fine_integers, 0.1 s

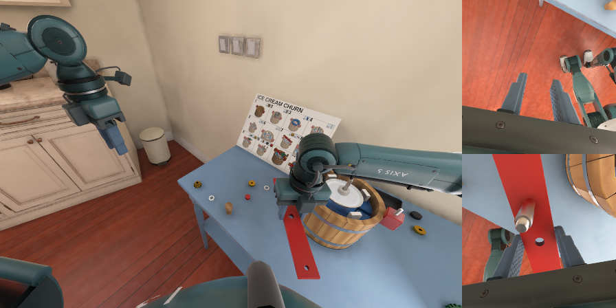R 377 -110 161, 0 0 -100, 15 -99 0, 44. L 387 331 331, 0 0 -100, -44 -90 0, 34. Base. Head 9 39. Camera 114 13 563, 77 12 -63, 15 -99 0
37653,-11049,16065,31289,2291,-38,4389,38706,33055,33064,-30607,7054,25,3401,0,0,0,1505,6796

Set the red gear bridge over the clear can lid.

38487,-12496,20755,31122,-4021,-45,3315,38684,33056,33075,-30603,7052,21,3401,-3,1,-1,1500,6796
